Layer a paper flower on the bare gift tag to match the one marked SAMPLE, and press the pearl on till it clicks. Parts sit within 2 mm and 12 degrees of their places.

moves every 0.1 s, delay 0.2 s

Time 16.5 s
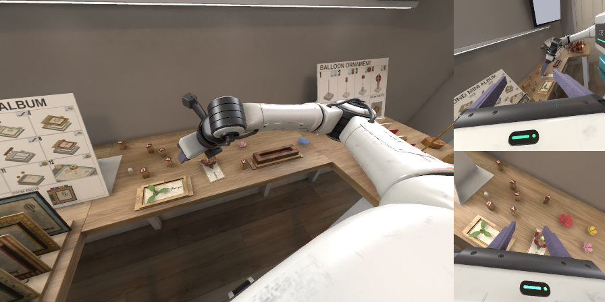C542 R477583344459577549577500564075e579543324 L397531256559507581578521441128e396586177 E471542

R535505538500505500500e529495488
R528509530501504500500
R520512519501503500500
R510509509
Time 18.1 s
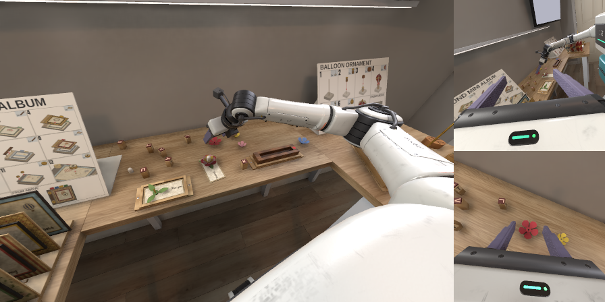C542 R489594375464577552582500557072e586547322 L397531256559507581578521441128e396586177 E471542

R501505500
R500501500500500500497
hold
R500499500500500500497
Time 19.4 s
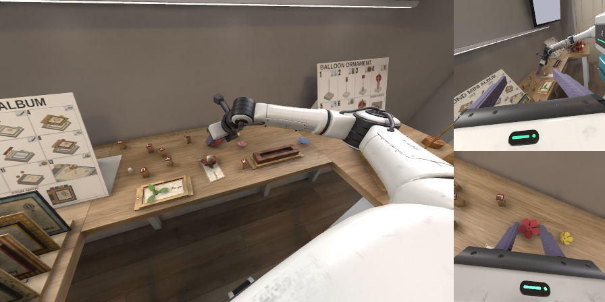C542 R489597375464577552582500557057e586548321 L397531256559507581578521441128e396586177 E471542

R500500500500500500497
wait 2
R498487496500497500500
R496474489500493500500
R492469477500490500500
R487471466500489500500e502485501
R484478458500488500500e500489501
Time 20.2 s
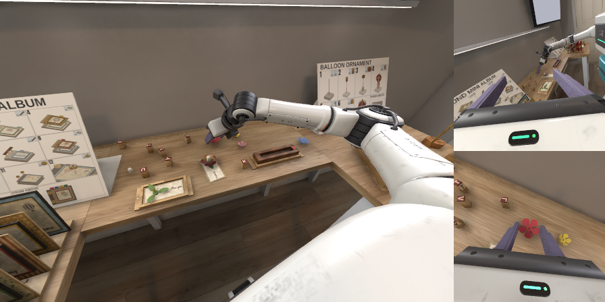C542 R487590372460577550578500562057e587545321 L397531256559507581578521441128e396586177 E471542

R483485454500488500500e499496501
R482492452499487500500e495498502
R482495452499487500500e491497503
R482498451500488500500
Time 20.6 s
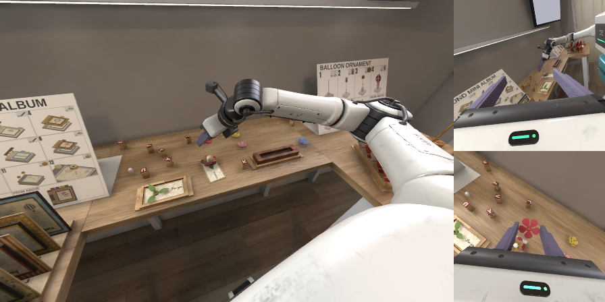C542 R480581353452577542566500575057e586542322 L397531256559507581578521441128e396587177 E471542

R482501450500488500500
R482504451499488500500
R481506451499487500500
R482508452500487500500
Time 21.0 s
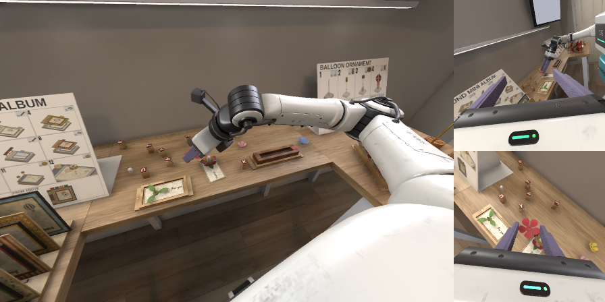C542 R473581331445577533551500586057e581542324 L397531256559507581578521441128e396586177 E471542

R484509454500488500500
R487509463499491500500
R490508474499493500500
R495505487500496500500
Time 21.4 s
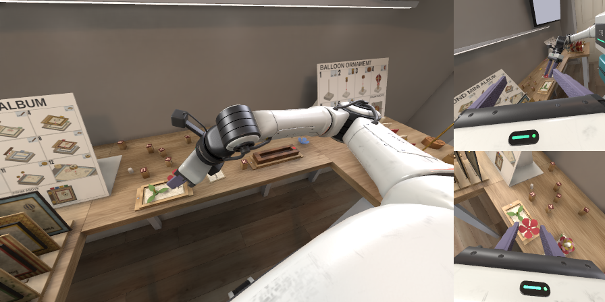C542 R465584311440577522535500594057e572546326 L397531256559507581578521441128e396586177 E471542

hold
hold
hold
R500500500
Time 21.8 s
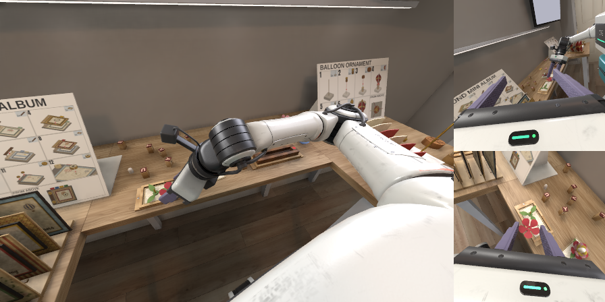C542 R463586306439577519530500595057e571547326 L397531256559507581578521441128e396586177 E471542

R498500500e499496501
R490500503
R480499506
R472500508500499500500
R469502510
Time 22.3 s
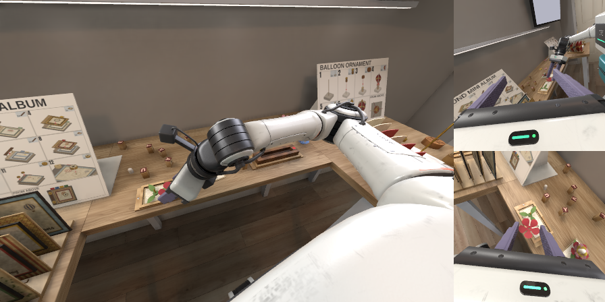C542 R460586307439577519530500595057e567546326 L397531256559507581578521441128e396586177 E471542

R475504508
R483506505
R492506503
R497506501
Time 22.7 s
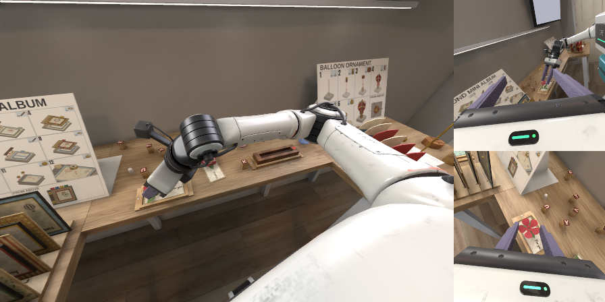C542 R449587311439577519529500596057e557547327 L397531256559507581578521441128e396586177 E471542

R500506500
R501507500
R501505500
hold
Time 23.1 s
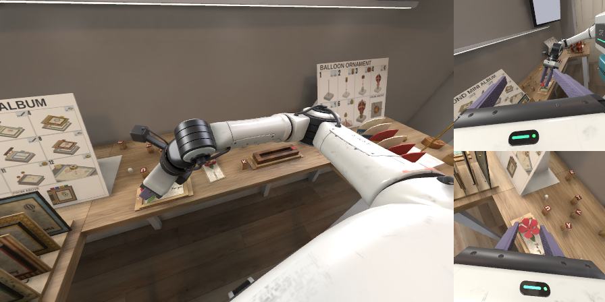C542 R447590311439577519530500596057e557549327 L397531256559507581578521441128e396586177 E471542

hold
R500503500
R500506500
R500507500
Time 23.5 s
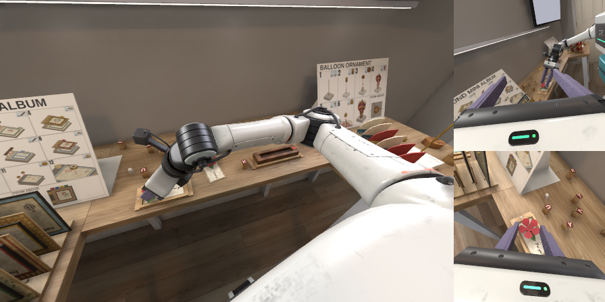C542 R447591311439577519530500596057e558549326 L397531256559507581578521441128e396586177 E471542

R500506500500500500510
R500504500
hold
hold
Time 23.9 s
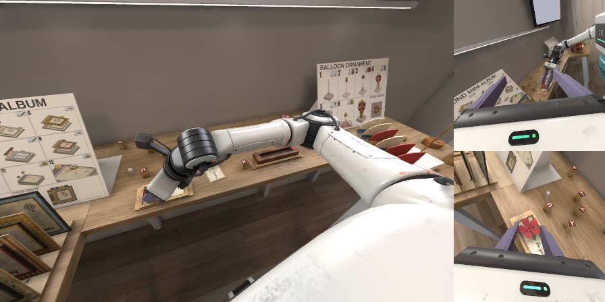C542 R448594311439577519530500596066e558551326 L397531256559507581578521441128e396586177 E471542

R500498500
R500490500
R502482501500500500497
R512483510500504500500
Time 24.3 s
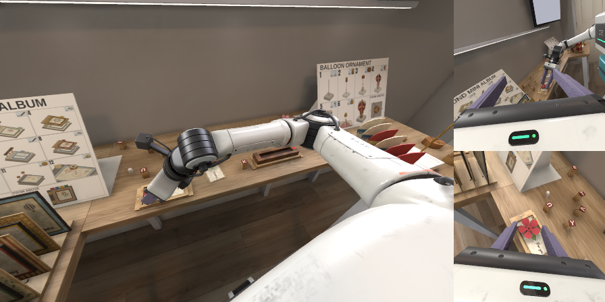C542 R448592311439577519530500596067e558550326 L397531256559507581578521441128e396586177 E471542

R524488521499509500500e522488501
R534491529499513500500e531490499
R541492534499515499500
R544494536499516499500
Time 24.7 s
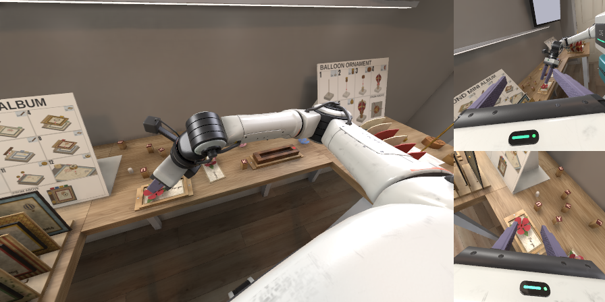C542 R457586319442577525541501591064e566545327 L397531256559507581578521441128e396586177 E471542

R544495537499516499500
R544496536499516499500
R544496536500517499500
R544497536500517499500e533493488
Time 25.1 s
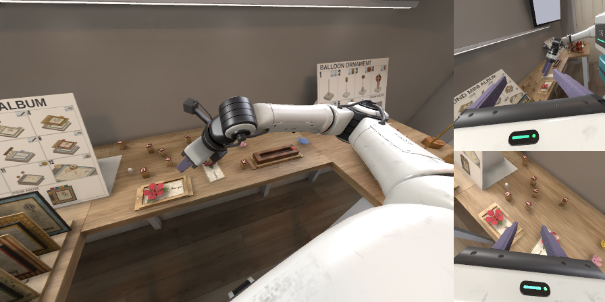C542 R476584335450578537561502579064e583544323 L397531256559507581578521441128e396586177 E471542

R544497537499516499500e530491487
R545498537499516499500
R544499536499516499500
R544499536500516499500
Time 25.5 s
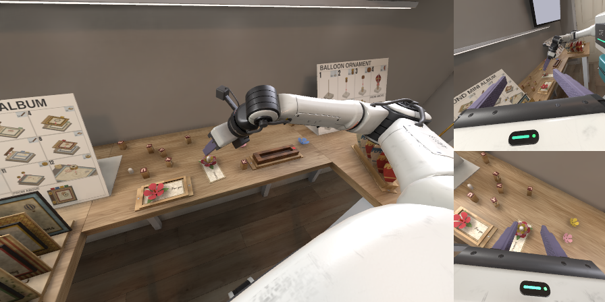C542 R496582351461579547579502562064e596541317 L397531256559507581578521441128e396587177 E471542

R545499536500516499500
R545499536499517499500
R545500536499517500500
R545500536500516499500
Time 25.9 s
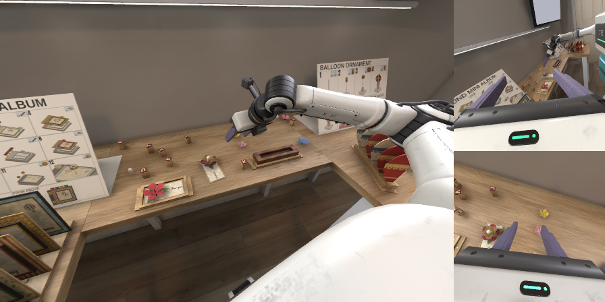C542 R515582367474580554591502541064e604540312 L397531256559507581578521441128e396587177 E471542

R545500536500516499500
R544500536500516499500e507495495
R545500535499516499500
R544500535499516499500
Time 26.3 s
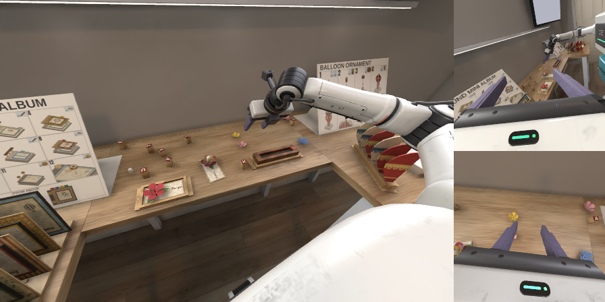C542 R535582382489581558598502517064e608538308 L397531256559507581578521441128e396586177 E471542

R544501535500516500500
R544502535500516500500
R544502535500516499500
R543503534500516499500
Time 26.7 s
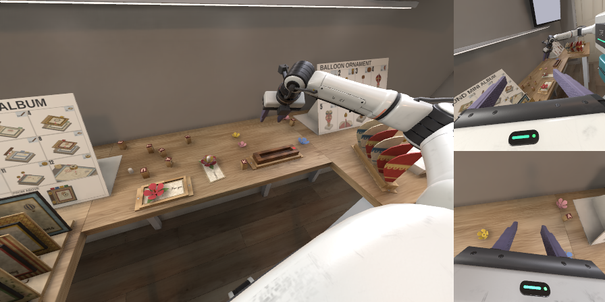C542 R555583398503582558600502493064e608538309 L397531256559507581578521441128e396587177 E471542

R542503533500515499500
R535503527500513499500
R525502520500509499500
R513501511501505499500
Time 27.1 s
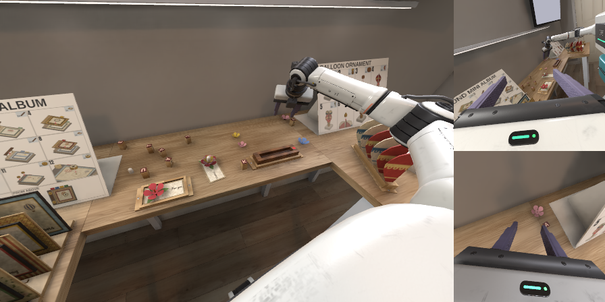C542 R573584411516582554596500471064e603539313 L397531256559507581578521441128e396586177 E471542

hold
hold
hold
R503502510
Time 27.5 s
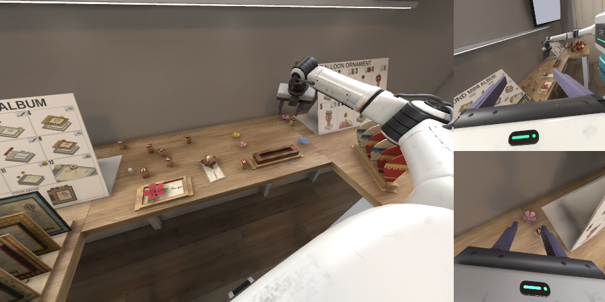C542 R576585414519582554594500467064e601539314 L397531256559507581578521441128e396586177 E471542

R507504521
R508511527
R508516527
R506519519
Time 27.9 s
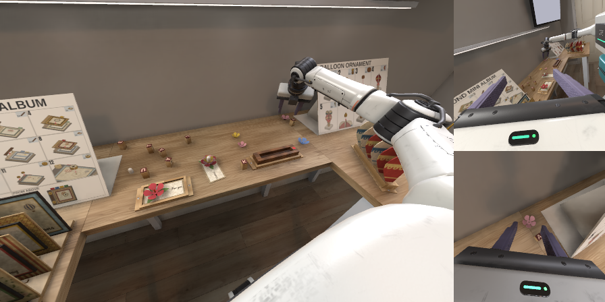C542 R578587422519582554594500467064e596540317 L397531256559507581578521441128e396586177 E471542

R503518509501500500497
R501516503
R501515501
R500511500
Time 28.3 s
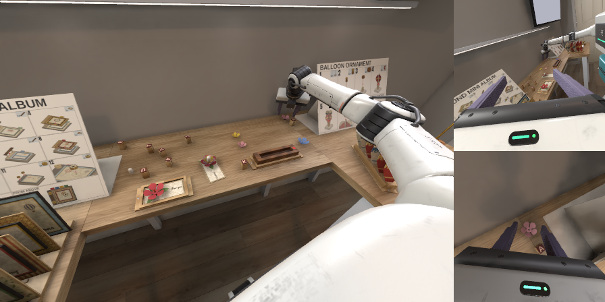C542 R580595427519582554594500467064e592543319 L397531256559507581578521441128e396586177 E471542

R500505500500500500497
hold
R500500500500500500497
R500500500
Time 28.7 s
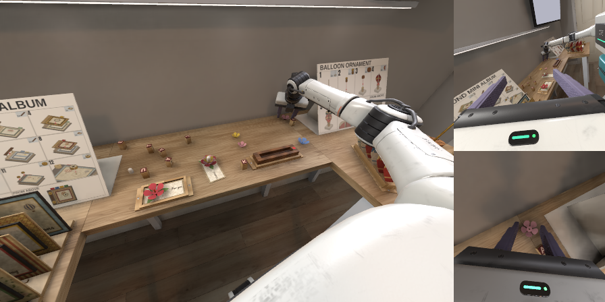C542 R580598427519582554594500467058e592544319 L397531256559507581578521441128e396586177 E471542

R500500500500500500497
hold
R500500500500500500497
hold
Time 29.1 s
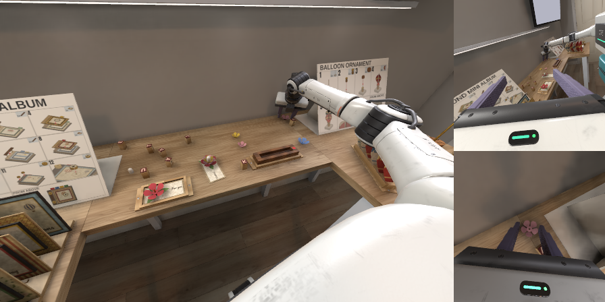C542 R580598427519582554594500467052e592544319 L397531256559507581578521441128e396586177 E471542

R500500500500500500497
hold
R500500500499500500497
hold
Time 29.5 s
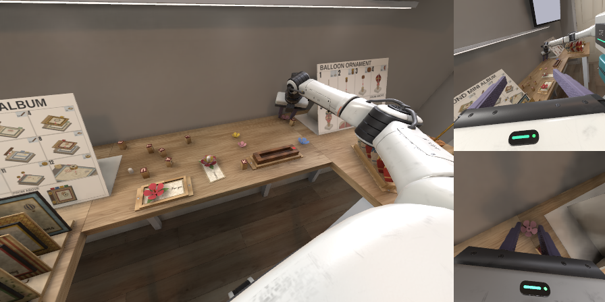C542 R580598427519582554594500467046e592544319 L397531256559507581578521441128e396586177 E471542

R500500500500500500497
R500500500501500500497
hold
R500500500500500500497
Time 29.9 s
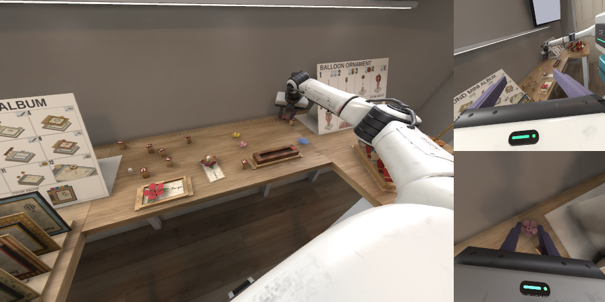C542 R580598427519582554594500467045e591544319 L397531256559507581578521441128e396586177 E471542

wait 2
R489493492500498500500
R476485484500496500500e511491496
R467482476500494500500e514490494
R463483470500492500500e515496492
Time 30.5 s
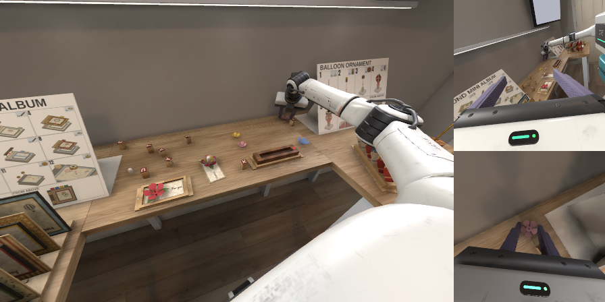C542 R578597425518582554595500468045e593543319 L397531256559507581578521441128e396586177 E471542

R462486466499491500500e514496492
R462488464499491500500e511497493
R461491462499492501500e509499494
R462493461499492501500e506497496
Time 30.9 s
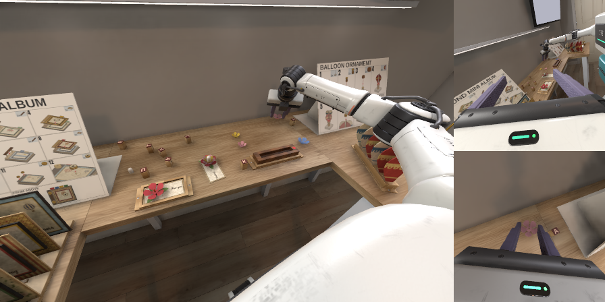C542 R561588411512581557598500480045e600540315 L397531256559507581578521441128e396586177 E471542

R463494461499491500500
R463494461499491500500
R463495460499492500500
R463496460499492500500
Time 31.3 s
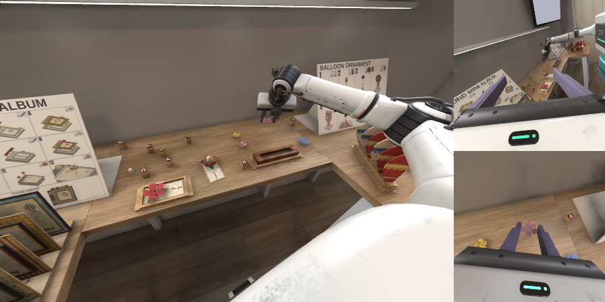C542 R545585395504582558600500493045e603540313 L397531256559507581578521441128e396587177 E471542

R463496459499491500500
R463497459499491501500
R463497460500491501500
R463498460500491500500e484498510
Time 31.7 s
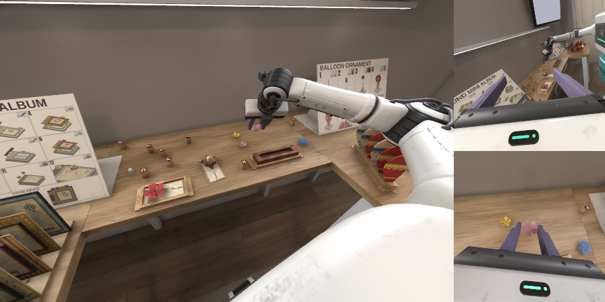C542 R531584379498582558600499504045e601540314 L397531256559507581578521441128e396587177 E471542

R463499459499492500500
R463498459499492500500
R464499460499491500500
R464500460499491500500
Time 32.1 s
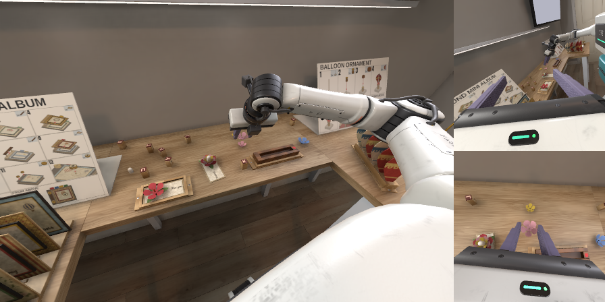C542 R513582359489582557598500518045e592540319 L397531256559507581578521441128e396586177 E471542

R463500460500492500500
R463500460500492500500
R463501460500491500500
R463502460499491500500e457497508
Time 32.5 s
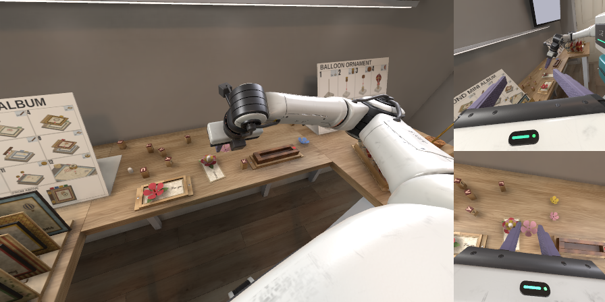C542 R496582341482582555595500531045e577541325 L397531256559507581578521441128e396586177 E471542

R463503460499491500500e457487506
R463503460500491500500e456482504
R464504460500491500500e453481500
R464504460499492500500e454483497
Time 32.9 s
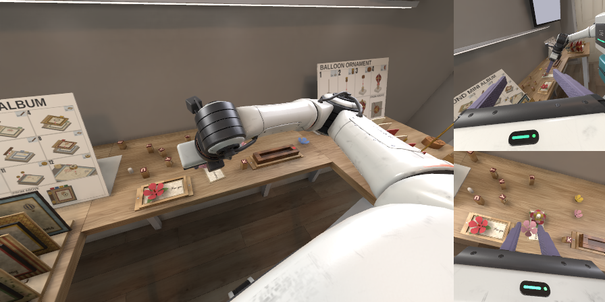C542 R480583324475582552590500543045e557538328 L397531256559507581578521441128e396587177 E471542

R463504461499492501500e454485493
R465506462499491500500e456492490
R472505469500493500500e464497490
R480504477500495501500e474501491
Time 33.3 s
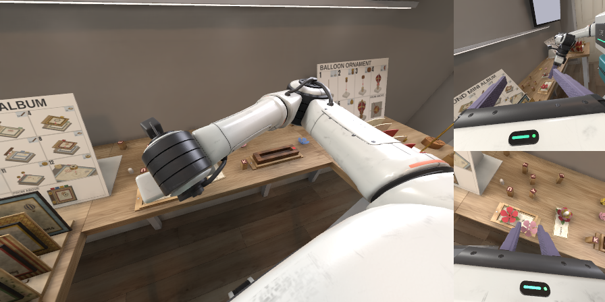C542 R464585307469582549584500554045e537532325 L397531256559507581578521441128e396587177 E471542

R489502487
R496501496499499500500
hold
hold
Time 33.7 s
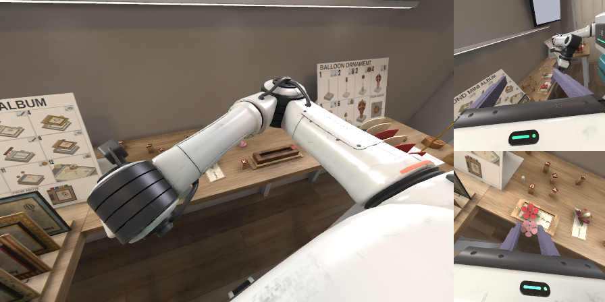C542 R457586298466582547581500559045e529532323 L397531256559507581578521441128e396586177 E471542

R495500508
R488500517
R483501525500499500500
R481501527
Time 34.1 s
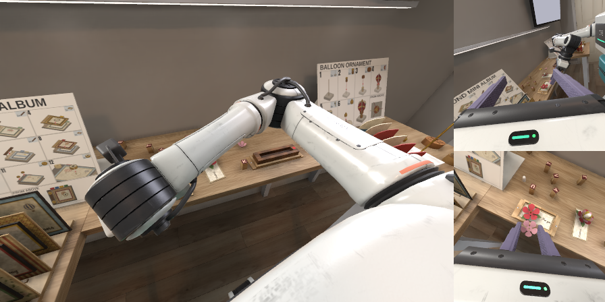C542 R455586301466582546581500559045e530532323 L397531256559507581578521441128e396586177 E471542

R484504522
R489506514
R495506506
R498505502500499501500
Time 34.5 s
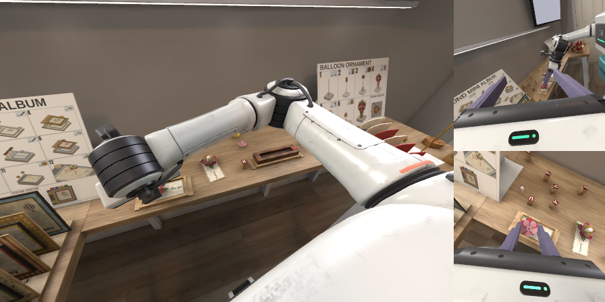C542 R448588311466582546580500560045e531533323 L397531256559507581578521441128e396586177 E471542

R500506500
R501507500
R500505500
hold
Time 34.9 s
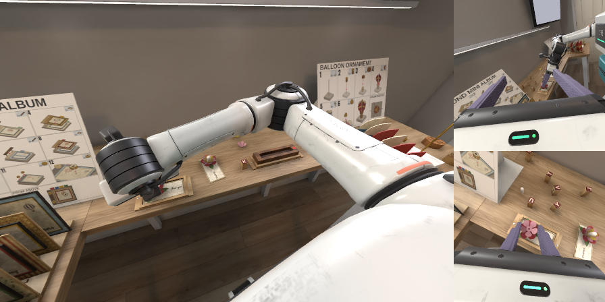C542 R447590311465582546580500560045e532535324 L397531256559507581578521441128e396586177 E471542

hold
hold
R500504499
R500507499500500500509
R500506500
